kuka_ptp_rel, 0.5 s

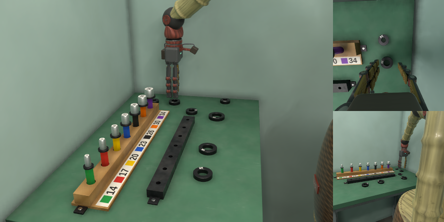R joints 27 43 16 64 0 55 -27, 692 -334 856, 1 0 -100, 0 -100 0, 61. Torso joints 165. Camera 419 789 1268, 24 -88 -40, -97 -25 -3

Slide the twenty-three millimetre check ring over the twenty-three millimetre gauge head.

PTP_REL {A1 -0.30, A2 0.94, A3 0.68, A4 0.01, A5 0.16, A6 -1.29, A7 0.19}
GRIP(39.6)
